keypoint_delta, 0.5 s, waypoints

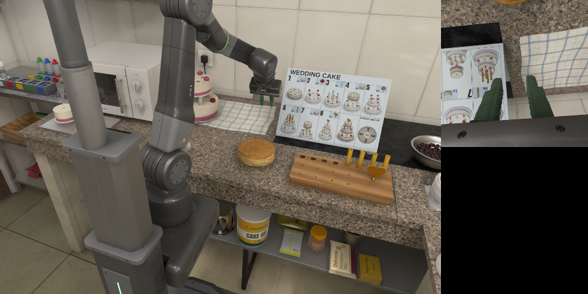R 180 538 1156, 17 86 48, -94 -1 35, 28. Base. Camera 743, 0 54 84, 100 1 0

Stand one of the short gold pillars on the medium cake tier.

R656527367505492510505493510
